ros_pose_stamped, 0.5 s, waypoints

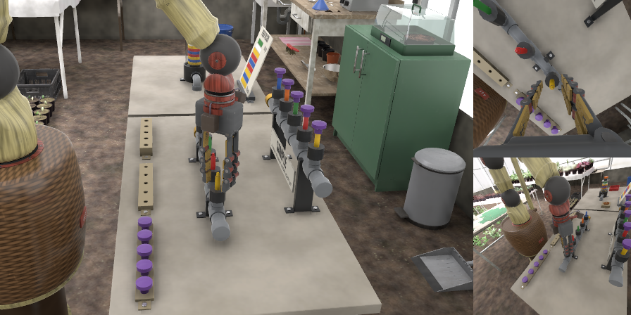R 532 -88 134, 0 0 -100, 85 -53 0, 44. Camera 505 -1079 697, 6 89 -46, 100 -5 4
pose: {position: {x: 0.5322, y: -0.0884, z: 0.1339}, orientation: {x: 0.874, y: 0.486, z: 0.001, w: 0.000}}
gripper: {position: 0.0439}

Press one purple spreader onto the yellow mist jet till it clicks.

pose: {position: {x: 0.5148, y: -0.1157, z: 0.1822}, orientation: {x: 0.593, y: 0.806, z: -0.002, w: -0.004}}
